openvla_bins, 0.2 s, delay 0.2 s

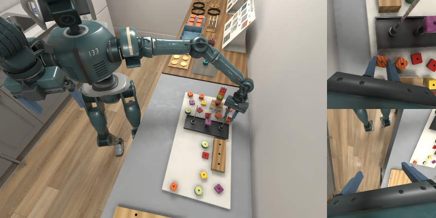R -302 -9 462, 1 58 81, 98 -15 9, 110. L 367 51 895, -19 80 57, -84 -43 32, 28. Base. Camera 1659, -1 -58 -81

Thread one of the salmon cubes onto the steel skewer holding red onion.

128 128 128 128 128 128 255 128 117 112 128 128 128 55 128 128 128
